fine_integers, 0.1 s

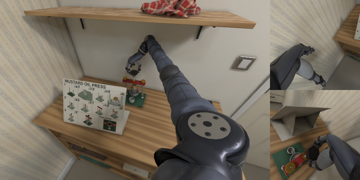R 575 -554 250, 0 0 -100, 55 84 0, 44, tips 16 17 124, 24 76 125, 6 75 125, -10 43 56, -22 42 51. L 556 253 427, 0 0 -100, -100 0 0, 96, tips 15 12 123, 21 -106 124, 4 -106 125, -13 -107 122, -28 -104 102. Base. Head -47 41. Camera 108 -62 670, 51 -55 -66, -73 -68 0
57453,-55370,25034,-8976,-30094,-2,4384,1573,1659,12439,2422,7563,12538,647,7523,12529,-995,4292,5607,-2222,4213,5115,55591,25256,42749,22216,-22209,8,9600,1507,1201,12308,2107,-10565,12424,401,-10619,12530,-1251,-10691,12154,-2811,-10437,10222,0,0,0,-8211,7160

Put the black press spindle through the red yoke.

57507,-55382,23885,-8989,-30095,1,2924,1595,3148,12150,2357,6771,12426,628,6805,12364,-1016,4233,5590,-2170,4169,5107,55581,25275,42755,22218,-22209,13,9600,1507,1201,12308,2107,-10565,12424,401,-10619,12530,-1251,-10691,12154,-2811,-10437,10222,1,-1,-1,-8187,7154
